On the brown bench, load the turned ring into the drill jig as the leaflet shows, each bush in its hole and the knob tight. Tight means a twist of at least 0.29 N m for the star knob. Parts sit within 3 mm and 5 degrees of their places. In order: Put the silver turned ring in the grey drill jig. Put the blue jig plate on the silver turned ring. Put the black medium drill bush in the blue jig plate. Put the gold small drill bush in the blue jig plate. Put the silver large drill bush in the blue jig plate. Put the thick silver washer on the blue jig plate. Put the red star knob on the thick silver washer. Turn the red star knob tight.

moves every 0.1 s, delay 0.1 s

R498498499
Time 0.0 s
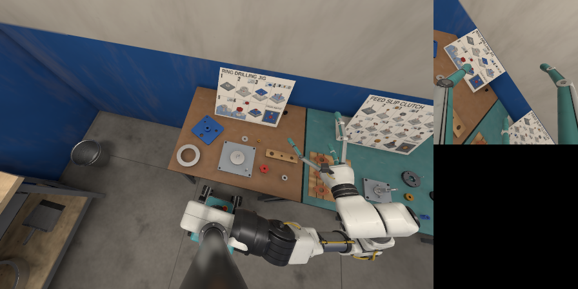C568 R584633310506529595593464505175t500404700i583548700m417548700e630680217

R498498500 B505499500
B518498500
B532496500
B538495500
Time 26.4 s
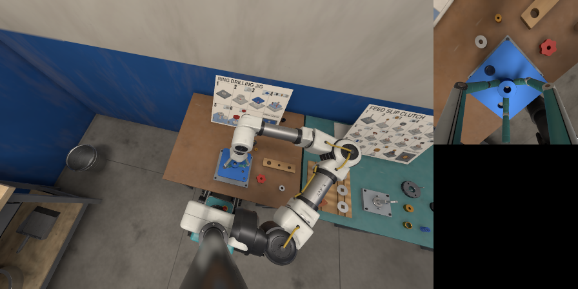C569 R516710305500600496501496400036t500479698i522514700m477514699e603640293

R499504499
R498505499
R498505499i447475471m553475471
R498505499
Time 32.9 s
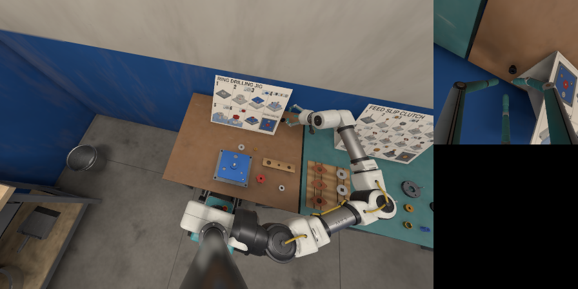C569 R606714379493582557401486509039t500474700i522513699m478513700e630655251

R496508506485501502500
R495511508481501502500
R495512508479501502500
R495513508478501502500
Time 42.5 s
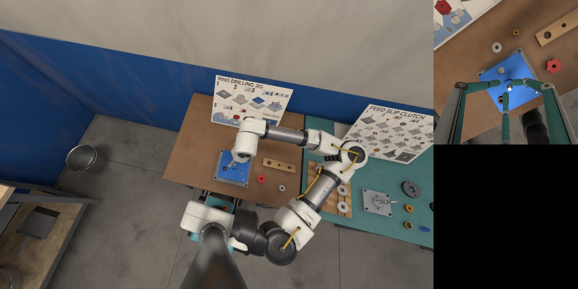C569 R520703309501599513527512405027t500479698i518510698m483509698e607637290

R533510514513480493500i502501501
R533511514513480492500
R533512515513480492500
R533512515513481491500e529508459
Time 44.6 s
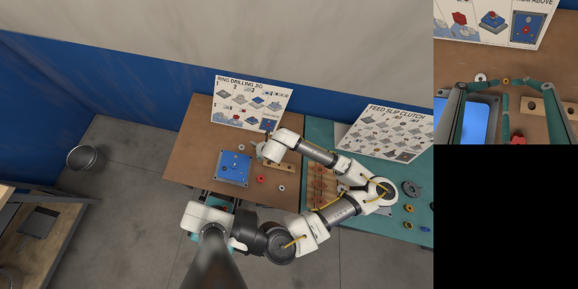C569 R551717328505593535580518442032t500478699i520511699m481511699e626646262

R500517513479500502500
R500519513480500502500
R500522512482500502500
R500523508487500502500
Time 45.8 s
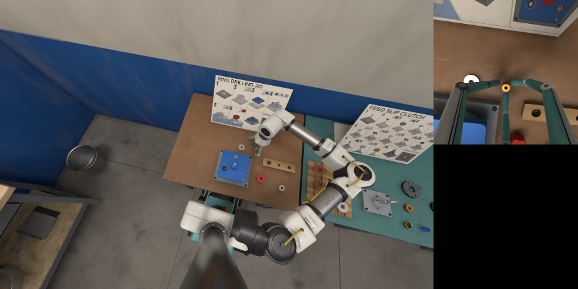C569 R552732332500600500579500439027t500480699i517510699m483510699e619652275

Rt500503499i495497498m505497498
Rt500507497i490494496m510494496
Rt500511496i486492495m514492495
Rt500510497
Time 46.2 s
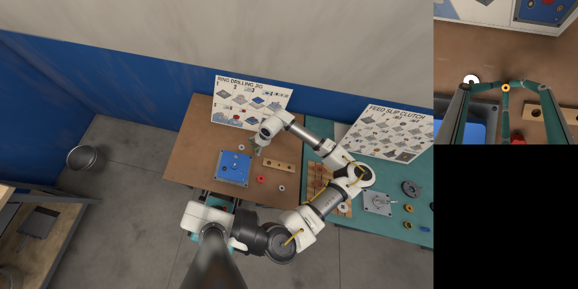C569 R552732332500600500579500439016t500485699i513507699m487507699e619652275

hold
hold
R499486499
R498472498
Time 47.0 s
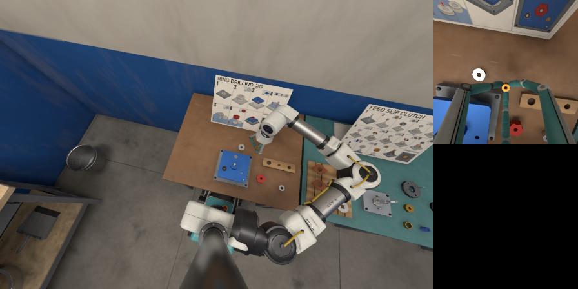C569 R550719330500600500582500442015t500486698i512507699m488507699e619648274

R468483452500479500500
R466490448500477500500
R465493447499477500500
R465494447499477500500
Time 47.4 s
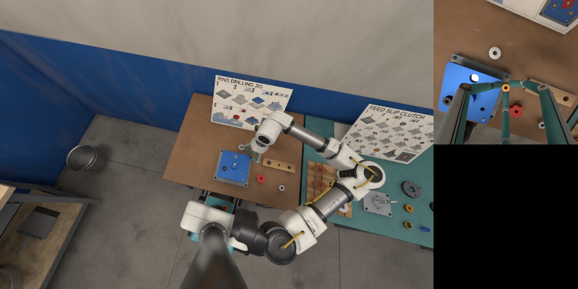C569 R540713315500600501593500462015t500486698i512507699m488507699e619643274

R465495448499477500500e491496512
R467496451499478500500e489494514
R474503461499483500500
R482509473499489500500
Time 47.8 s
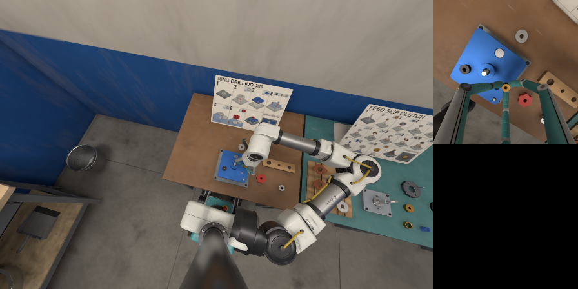C569 R530712299500600501599500487015t500486698i512507699m488507699e616642279

R490510486
hold
R497502497
hold
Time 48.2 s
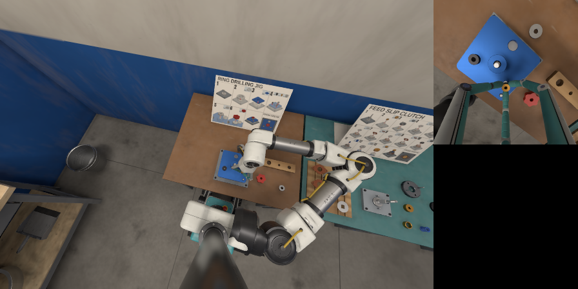C569 R527715294500600500600500493015t500486698i512507699m488507699e614642282

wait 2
R499500500
R499501500
R499503500
R499505499
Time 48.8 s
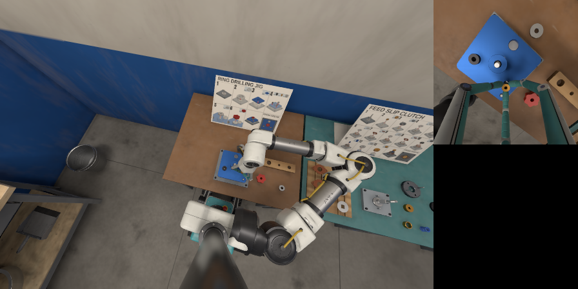C569 R527715294500600500600500493015t500486698i512507699m488507699e614643282

R499506499
R499506499
R499506499
R499507499
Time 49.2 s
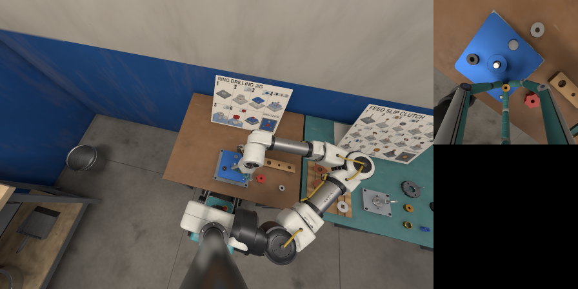C569 R527717294500600500600500493015t500486698i512507699m488507699e614644282

R499507499
R499507499
R499507500
R499499499
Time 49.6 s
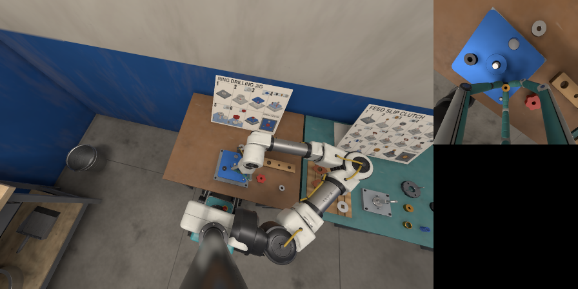C569 R527719294500600500600500493015t500486698i512507698m488507698e614646282

hold
hold
hold
hold
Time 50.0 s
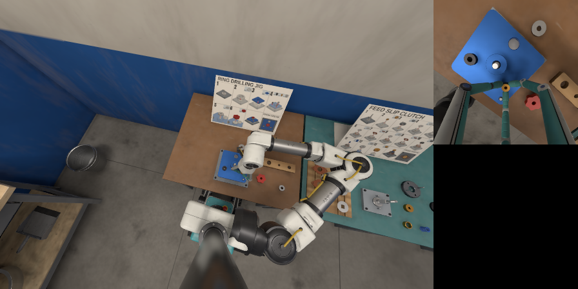C569 R527719294500600500600500493015t500486698i512507698m488507698e614646282

hold
Rt500508498i488495496m511493496
R498499500t500503499i495498498m505497498
Rt500499500i501500500m499500500
Ri501500500m499501500
Rt500498500i501501500m499501500
R499496499t500500499i500500499
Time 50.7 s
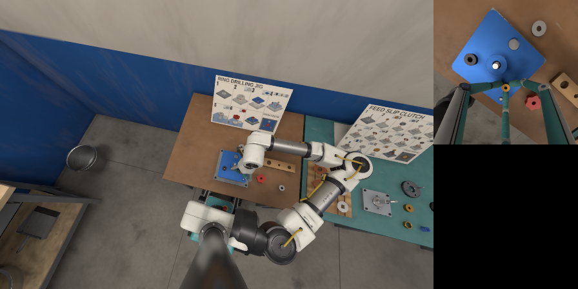C569 R527719294500600500600500493018t500485699i514507699m486508699e614646283

R501485498501501500500t500498500i502501500m499501500
R505475497501503500500t500492500i507504500m494504500
R515476493501509499500t500488501i510506501m490506500
R526484490500516499500t500490501m491505501
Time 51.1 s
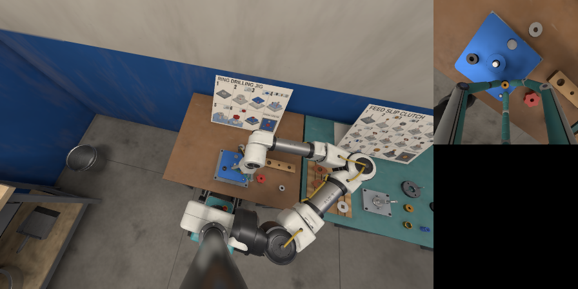C569 R528715294500600500600500492028t500479699i518510699m482510699e615644281

R534493487500522499500i505503501
R538497485500524500500
R539499485501525500500t500499500
R539500485501525499500e529502439
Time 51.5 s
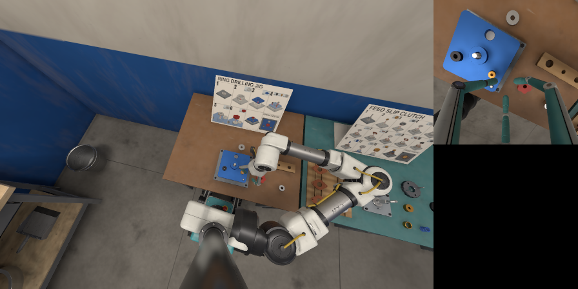C569 R539712290500600501595500469044t500472699i525514700m476514700e623643269

R539500485501525499500
R538500485500525499500
R538500485500525499500
R538500485501524499500
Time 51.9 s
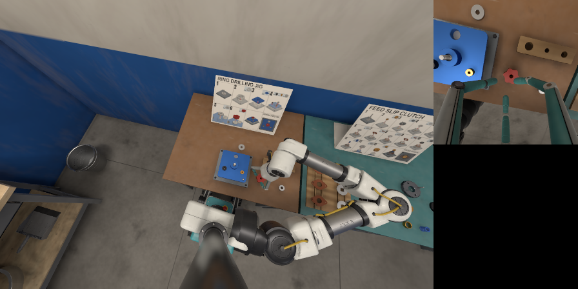C569 R552712285501600502583500444044t500471699i525514700m475514700e630644250

R539500485501524499500
R539500485501525499500
R539500485501525500500
R538500485501525500500
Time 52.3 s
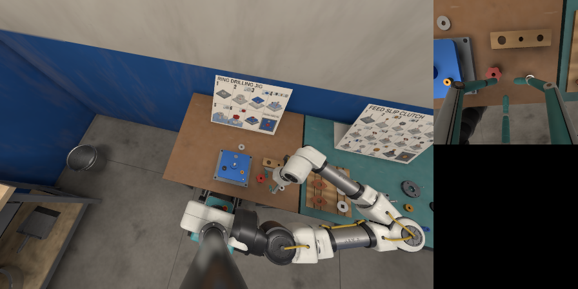C569 R564713281502600502564501423044t500471699i525514700m475514700e634647230

R538500485501524500500
R536500486501523499500
R531499488501520499500
R524499491500515499500
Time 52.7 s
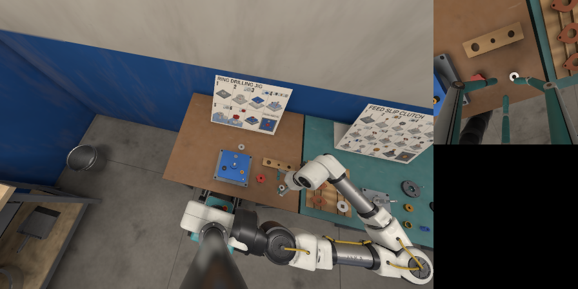C568 R577713276502600503541502409044t500471699i525514700m475514700e633649210

R514499494500510500500
R506499497
hold
hold
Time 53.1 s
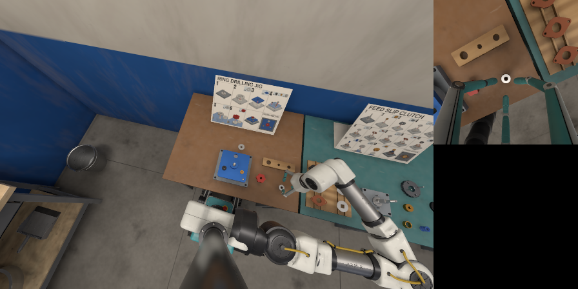C568 R582713274502600503531502405044t500471699i525514700m475514700e632650202

hold
R498511500499499500500
R498524500
R499538500498499501500
R499544500498499502500
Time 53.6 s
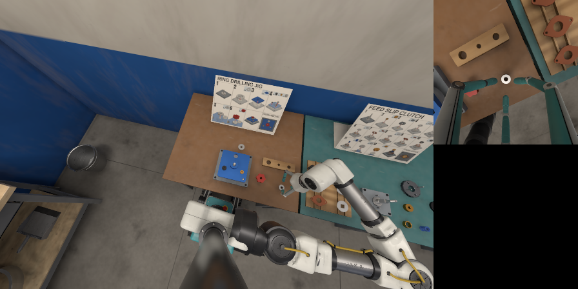C568 R582716275502600502531501405044t500471699i525514700m475514700e632651202

R499540499
R499531499
R499519499500500500500
hold
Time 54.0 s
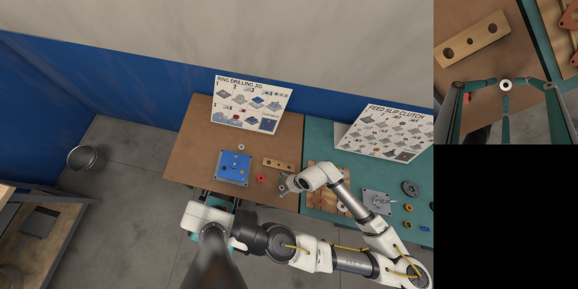C568 R582729274500600500532500405044t500471699i525514700m475514700e632652202

hold
Rt500503500i497499500m503498500
Rt500508500i492496500m508496500
Rt500512500i490494500m510494500
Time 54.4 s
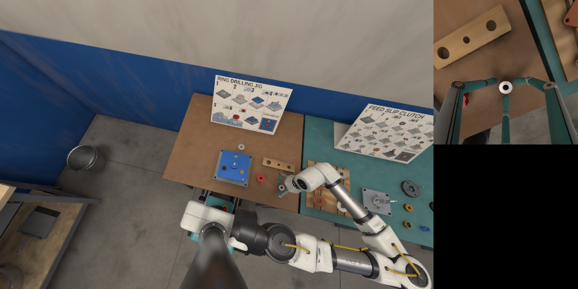C568 R582732274500600500532500405043t500472699i524514700m476514700e632653202

Rt500502499i497498499m504498499
Rt500506498i492495497m508495497
Rt500510497i486492495m513492495
Rt500512497i485492495m514492495
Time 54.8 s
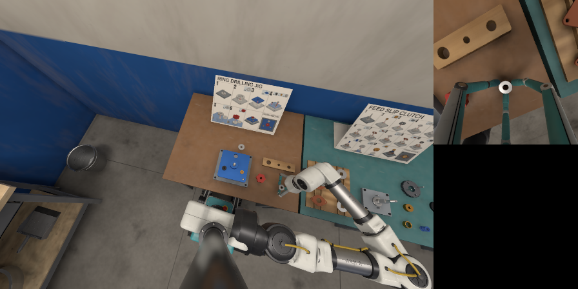C568 R582732274500600500532500405028t500479699i518510699m483510699e632653202

Ri485491495m514492495
hold
Rt500511497m515492495
Ri486490495
Rt500512496i485490494m516491494
hold
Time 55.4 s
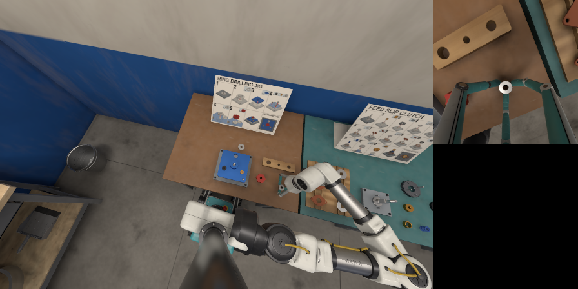C568 R582732274500600500532500405027t500480699i517510699m484510699e632653202

R498491500
R497479500
R490467505500501500500
R478461514500503500500
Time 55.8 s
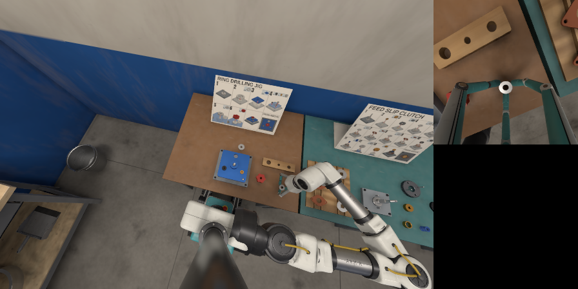C568 R582730274500600500532500405027t500480698i517510699m484510699e632652202

R464465524500505500500e508490556
R453474532500506500500
R447483535499507500500
R443489536499507500500
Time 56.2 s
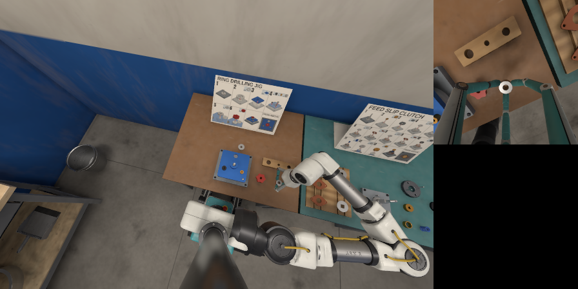C568 R573719281500600501528501404027t500480698i517510699m484510699e634650218

R442491537500508500500
R442492538500508500500e479489586
R442492537501508500500e473487580
R442492537501508500500
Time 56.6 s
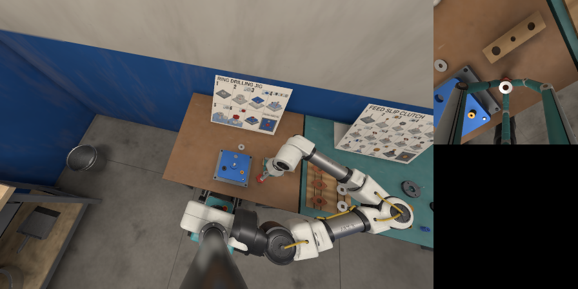C569 R555716293501600500520499402026t500480698i517510699m484510699e631646249

R442491537501508500500
R442492537500508501500
R443492537500508501500
R444492537501507501500i485489494m515490494
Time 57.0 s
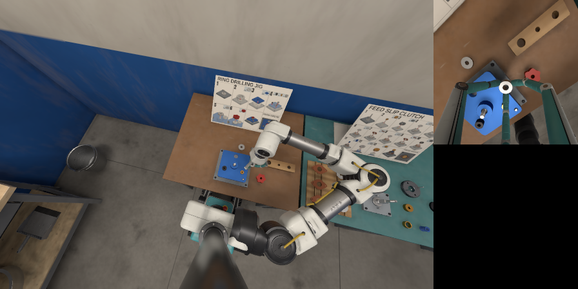C569 R538714305501600500511500401026t500480698i517510699m484510699e619642274

R451496531501506500500e462493543
R464504523501505500500
R478509513
hold
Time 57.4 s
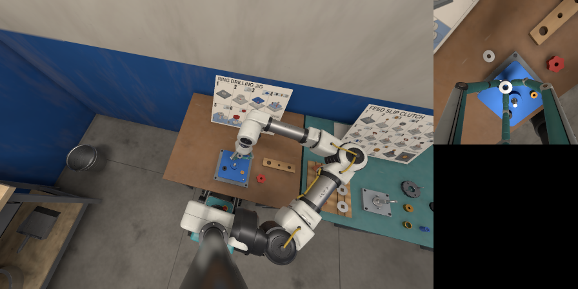C569 R523713316501600499503499400026t500480698i517510699m484510699e606640290

R496503501
hold
hold
hold
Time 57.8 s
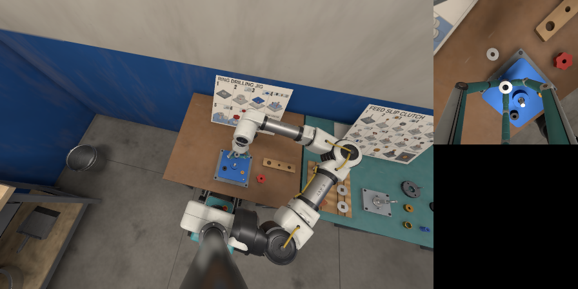C569 R520715318500600500502500400026t500480698i517510699m484510699e605641292

R499500499
R499501499
R499503499
R498504500
R498506500
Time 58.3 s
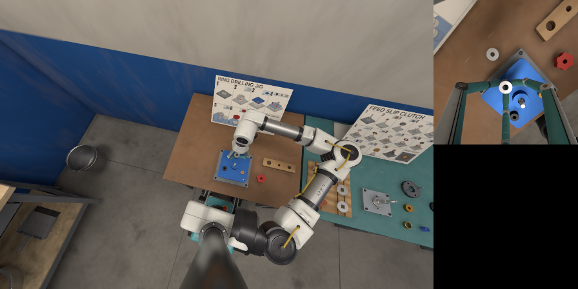C569 R520716318500600500502500400026t500480698i517510699m484510699e605641292

R498506499
R499507499
R499507499
R499507500
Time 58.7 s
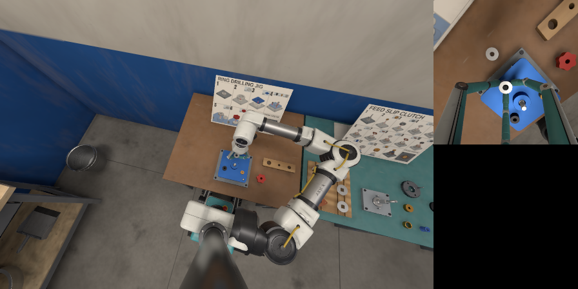C569 R520718318500600500502500400026t500480698i517510699m484510699e604642293

R499506500
R499506500
R499508500
R499499500
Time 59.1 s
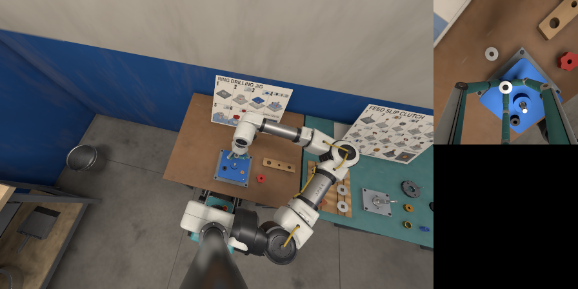C569 R520720318500600500502500400026t500480698i518510698m484510698e605644293

hold
hold
hold
hold
hold
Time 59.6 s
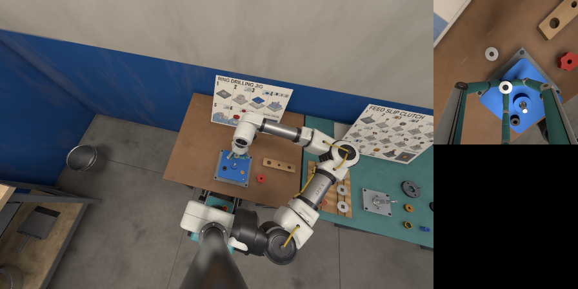C569 R520719318500600500502500400027t500480698i517510698m484510698e604644293

Rt500506499i492495498m507495498
Rt500499500i500499500m500499500
Ri501500500m499500500
Rt500499500i501501500m499501500
R499498500t500498500i502501500m499501500
R499496499t500497500i502501500m498501500
R499486499501500500500t500494500i506503500m493504500
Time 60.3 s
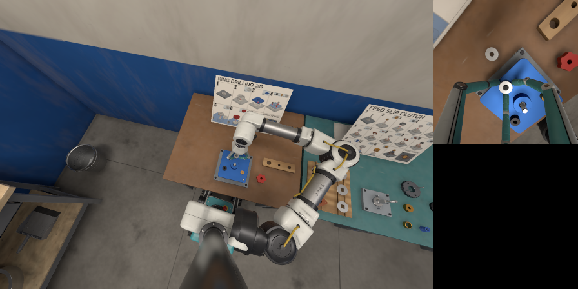C569 R520719318500600500502500400032t500477699i520511699m482511699e605643293

R500477500502499500500t500498500i503502500m496502500
R504476502507496500500t500493501i507504501m492504501
R508482505513493501500
R512490506518491501500
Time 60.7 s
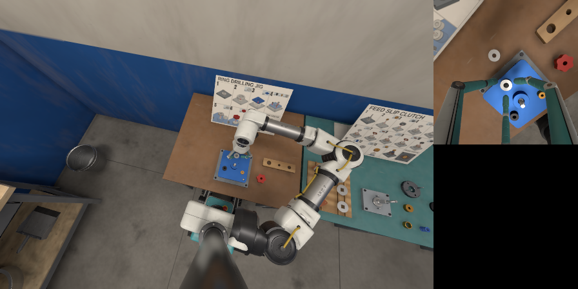C569 R521713319500600504504504400046t500470699i526515699m474515699e605641291

R514495508520491500500
R514498508520491499500
R514499508520491499500
R514499508521491498500
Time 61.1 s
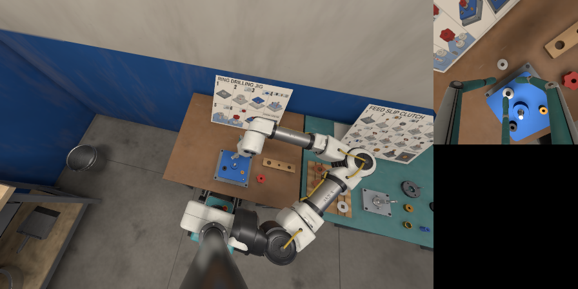C569 R526712323499597525514525404052t500468700i528516700m472516700e612639285

R514499508521491498500
R513499508521491497500e520502472
R512500508519491497500e519504472
R510500506516493497500e516504476
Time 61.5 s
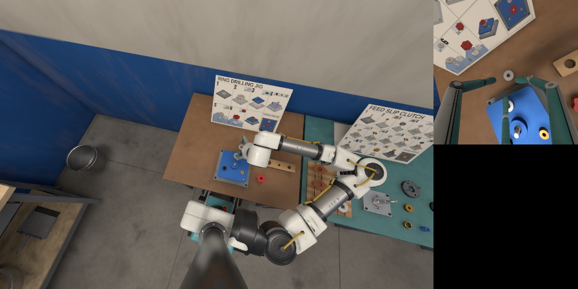C569 R530711327497588547524546415052t500468700i528516700m472516700e618640276

R508500504513495497500e512505481
R504500502508497498500
R501499501
hold
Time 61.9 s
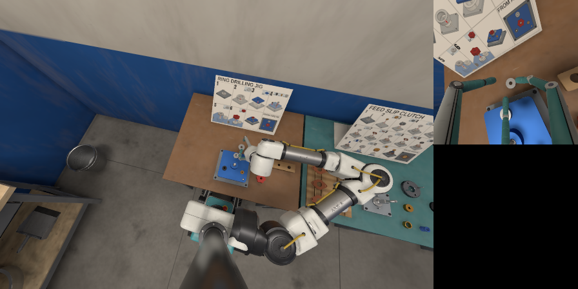C569 R533711330497581558531556423052t500468700i528516700m472516700e621641271

hold
hold
R498500501498496498500
R498502502496493495500
R497504504494488492500
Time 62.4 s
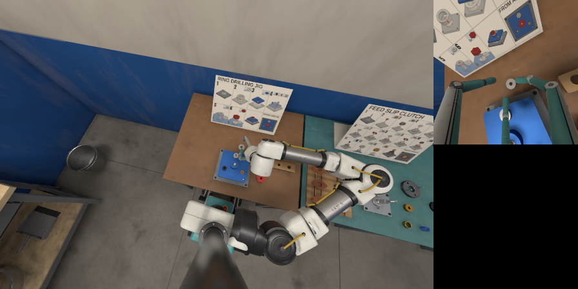C569 R533711330496582558533556424052t500468700i528516700m472516700e622641271

R497505505492485489500
R497505505491482488500
R497505506491481488500
R497506506491481489500
